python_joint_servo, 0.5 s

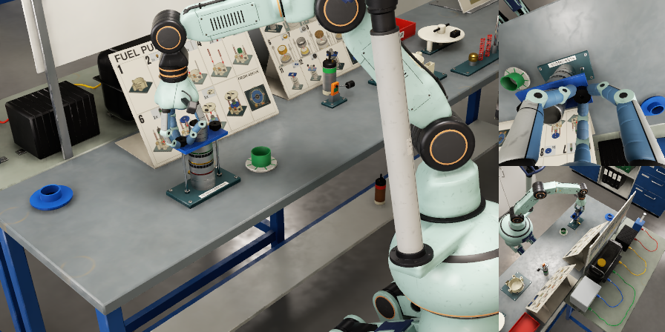R joints -49 23 71 -9 78 7, 374 398 154, 0 0 -100, 73 68 0, 20, tips 0 -18 145, 17 8 145, -14 11 145. Torso joints 144. Base. Camera -765 1224 910, 64 -57 -51, -69 -72 -5
arm.servo_j([-0.850, 0.402, 1.241, -0.152, 1.366, 0.119])
arm.gripper.move(0.020)
arm.move_thumb(0.000, -0.018, 0.145)
arm.move_index(0.017, 0.008, 0.145)
arm.move_middle(-0.014, 0.011, 0.145)
torso.move(0.144)
base.move(0.000, 0.000, 0.000)

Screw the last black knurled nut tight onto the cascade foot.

arm.servo_j([-0.849, 0.403, 1.239, -0.146, 1.365, 0.547])
arm.gripper.move(0.005)
arm.move_thumb(0.000, 0.005, 0.131)
arm.move_index(-0.016, -0.005, 0.123)
arm.move_middle(0.011, -0.010, 0.125)
